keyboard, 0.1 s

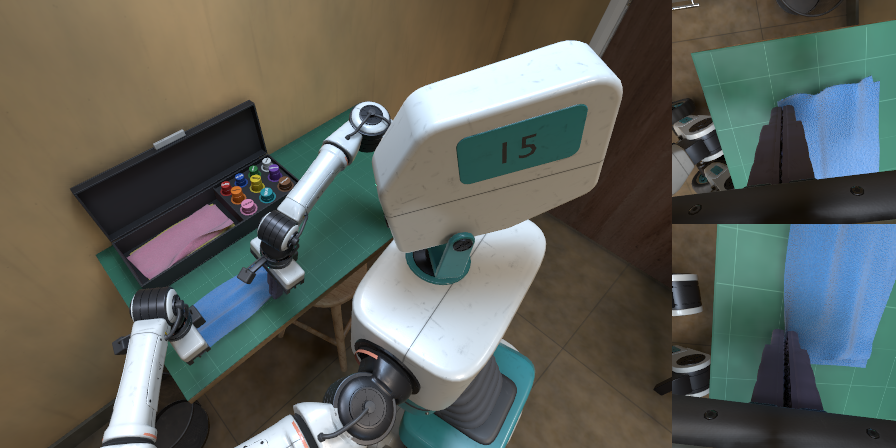R -158 852 461, -15 99 5, -66 -14 74, 2. L -311 851 324, -3 99 11, -67 -10 74, 0. Base. Camera 1646, -1 79 61, 100 2 0

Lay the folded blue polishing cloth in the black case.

L> z5
